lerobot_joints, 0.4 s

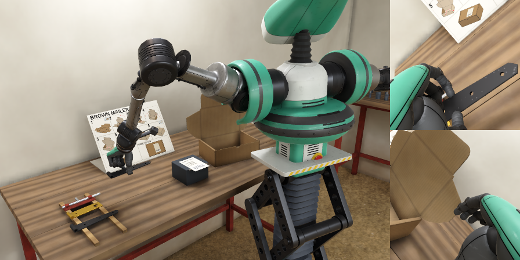R joints 33 80 -49 110 108 -19 -36, 494 -256 1046, 33 27 -90, 70 57 43, 86, tips 15 -4 124, 21 98 125, 4 97 125, -13 98 122, -28 99 105. L joints 23 120 -70 117 47 -7 63, 295 534 979, -1 0 -100, -98 -21 1, 13, tips 17 -28 106, 18 -67 107, 6 -45 62, -10 -42 56, -22 -42 51. Torso joints 381. Base. Camera -859 766 1559, 86 -39 -34, -42 -91 -3
{"right_j1.pos": 33.0, "right_j2.pos": 80.0, "right_j3.pos": -48.7, "right_j4.pos": 110.1, "right_j5.pos": 108.1, "right_j6.pos": -18.6, "right_j7.pos": -36.0, "right_grip.pos": 90, "right_thumb_x.pos": 15.0, "right_thumb_y.pos": -4.1, "right_thumb_z.pos": 124.3, "right_index_x.pos": 20.9, "right_index_y.pos": 97.7, "right_index_z.pos": 125.1, "right_middle_x.pos": 4.5, "right_middle_y.pos": 97.1, "right_middle_z.pos": 125.1, "right_ring_x.pos": -12.6, "right_ring_y.pos": 98.3, "right_ring_z.pos": 122.0, "right_little_x.pos": -27.6, "right_little_y.pos": 98.5, "right_little_z.pos": 105.4, "left_j1.pos": 22.6, "left_j2.pos": 120.3, "left_j3.pos": -69.5, "left_j4.pos": 116.9, "left_j5.pos": 46.5, "left_j6.pos": -6.8, "left_j7.pos": 62.8, "left_grip.pos": 13, "left_thumb_x.pos": 17.5, "left_thumb_y.pos": -28.1, "left_thumb_z.pos": 106.1, "left_index_x.pos": 18.4, "left_index_y.pos": -66.6, "left_index_z.pos": 107.1, "left_middle_x.pos": 6.2, "left_middle_y.pos": -45.3, "left_middle_z.pos": 62.4, "left_ring_x.pos": -10.4, "left_ring_y.pos": -42.4, "left_ring_z.pos": 55.8, "left_little_x.pos": -22.0, "left_little_y.pos": -41.9, "left_little_z.pos": 50.7, "t1.pos": 380.7, "forward.pos": 0.0, "left.pos": 0.0, "turn_left.pos": 0.0}

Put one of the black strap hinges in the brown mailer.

{"right_j1.pos": 32.9, "right_j2.pos": 79.9, "right_j3.pos": -48.7, "right_j4.pos": 110.0, "right_j5.pos": 108.4, "right_j6.pos": -18.5, "right_j7.pos": -36.4, "right_grip.pos": 90, "right_thumb_x.pos": 15.4, "right_thumb_y.pos": -3.1, "right_thumb_z.pos": 124.2, "right_index_x.pos": 20.8, "right_index_y.pos": 97.8, "right_index_z.pos": 125.1, "right_middle_x.pos": 4.5, "right_middle_y.pos": 96.9, "right_middle_z.pos": 125.1, "right_ring_x.pos": -12.6, "right_ring_y.pos": 98.5, "right_ring_z.pos": 122.0, "right_little_x.pos": -27.7, "right_little_y.pos": 97.8, "right_little_z.pos": 105.6, "left_j1.pos": 20.8, "left_j2.pos": 110.3, "left_j3.pos": -56.3, "left_j4.pos": 120.9, "left_j5.pos": 45.1, "left_j6.pos": -23.6, "left_j7.pos": 64.7, "left_grip.pos": 0, "left_thumb_x.pos": 18.1, "left_thumb_y.pos": -35.4, "left_thumb_z.pos": 103.7, "left_index_x.pos": 18.9, "left_index_y.pos": -58.9, "left_index_z.pos": 104.5, "left_middle_x.pos": 6.2, "left_middle_y.pos": -45.3, "left_middle_z.pos": 62.4, "left_ring_x.pos": -10.6, "left_ring_y.pos": -42.6, "left_ring_z.pos": 55.6, "left_little_x.pos": -21.6, "left_little_y.pos": -41.9, "left_little_z.pos": 50.6, "t1.pos": 382.0, "forward.pos": 0.0, "left.pos": 0.0, "turn_left.pos": 0.0}
